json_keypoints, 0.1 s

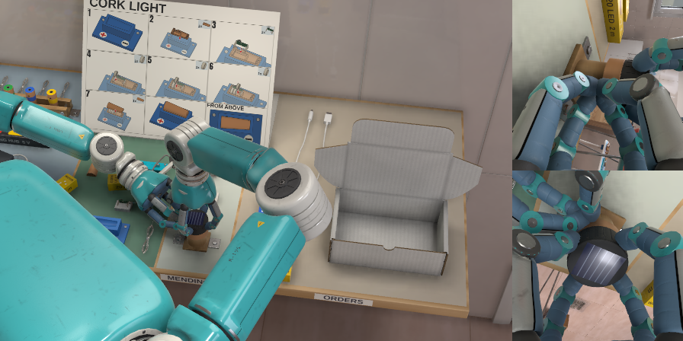R 382 71 68, 1 0 -100, 34 -94 0, 39, tips 0 -27 122, 27 0 122, 0 26 122, -25 0 121. L 386 105 35, 16 -94 -31, 73 -10 68, 0, tips 0 5 120, 6 0 121, 0 -7 121, -5 0 120. Base. Camera -279 -766 1320, 48 49 -72, 72 -69 1
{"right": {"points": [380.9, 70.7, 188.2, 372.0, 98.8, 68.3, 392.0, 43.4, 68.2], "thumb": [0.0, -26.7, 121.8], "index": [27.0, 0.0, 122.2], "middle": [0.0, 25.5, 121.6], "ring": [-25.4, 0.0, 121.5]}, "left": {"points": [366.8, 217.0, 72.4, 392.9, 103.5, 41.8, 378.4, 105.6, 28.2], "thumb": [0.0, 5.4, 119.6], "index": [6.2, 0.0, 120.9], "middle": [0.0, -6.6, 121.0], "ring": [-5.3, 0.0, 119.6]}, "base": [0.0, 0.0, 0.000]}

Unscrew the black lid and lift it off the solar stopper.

{"right": {"points": [381.5, 69.7, 187.9, 371.4, 89.5, 67.9, 393.4, 51.0, 67.9], "thumb": [0.0, 4.4, 102.2], "index": [-16.3, 0.0, 89.5], "middle": [0.0, -15.8, 90.2], "ring": [15.7, 0.0, 90.2]}, "left": {"points": [365.5, 206.9, 71.8, 390.4, 93.1, 41.4, 375.9, 95.3, 27.8], "thumb": [0.0, -7.6, 111.6], "index": [-14.8, 0.0, 104.9], "middle": [0.0, 14.4, 105.0], "ring": [13.7, 0.0, 105.6]}, "base": [-0.3, 0.0, 0.000]}
